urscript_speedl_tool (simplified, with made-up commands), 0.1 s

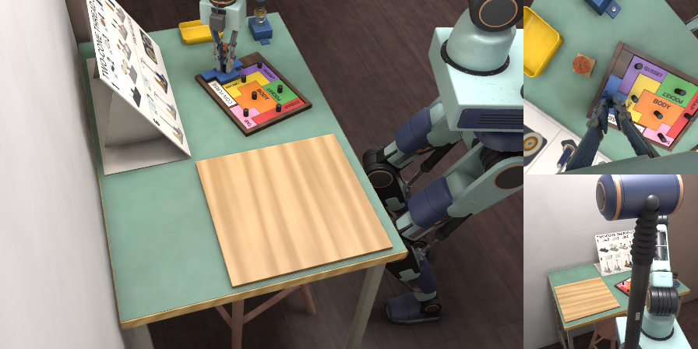R -80 930 1180, -1 100 1, 96 1 -29, 11. Base. Camera 980, 1 75 66, 100 -1 0

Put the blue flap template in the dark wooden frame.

speedl(in_tool([0.000, 0.000, 0.016, 0.00, 0.00, 0.00]), a=5)
rq_move(255)
set_base([0.000, 0.000, 0.00])
